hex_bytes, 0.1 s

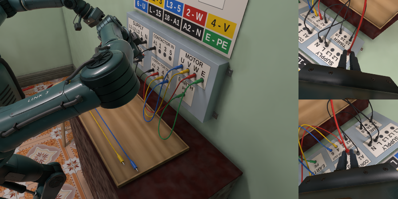R -19 366 743, 41 68 61, -45 -43 78, 11. L -157 366 954, 73 68 12, -53 44 73, 11. Base. Camera 1465, 3 62 79, 100 -5 0

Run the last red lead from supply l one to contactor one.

7867FD8727EB80A7F2FFF78880586C81780680CFFF800800800
